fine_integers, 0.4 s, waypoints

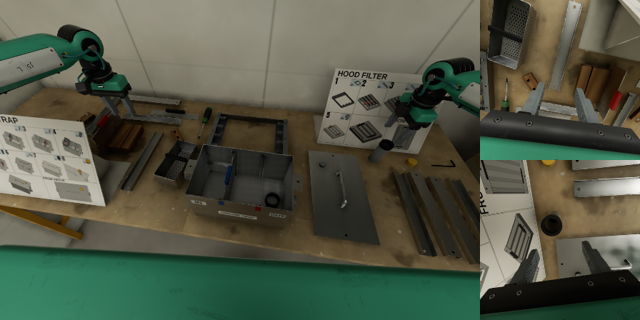R 621 -503 172, 0 -1 -100, -100 -1 0, 72. L 617 421 226, -1 -1 -100, 6 100 -1, 50. Base. Head 3 53. Camera 129 3 640, 59 3 -80, 5 -100 0
62083,-50268,17184,22259,-22102,40,7197,61724,42106,22554,-867,-31316,146,4973,0,0,0,524,9310

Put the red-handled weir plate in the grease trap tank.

63498,-51817,15416,22252,-22098,156,7205,68179,54793,19246,-858,-31355,60,4973,-3,0,2,526,9310
